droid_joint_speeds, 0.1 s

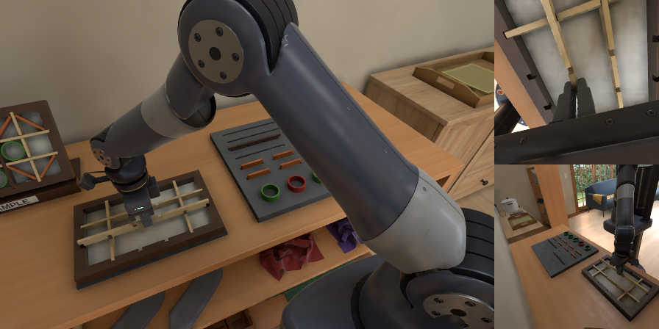R joints -40 57 71 0 53 -49, 471 350 53, 0 0 -100, 100 0 0, 6. Torso joints 524. Base. Camera 6 302 605, 67 -30 -68, -41 -91 0

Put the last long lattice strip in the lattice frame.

[0.01, 0.05, -0.02, 0.00, -0.03, -0.01, 1.00, 0.000, 0.000, 0.000, 0.00]
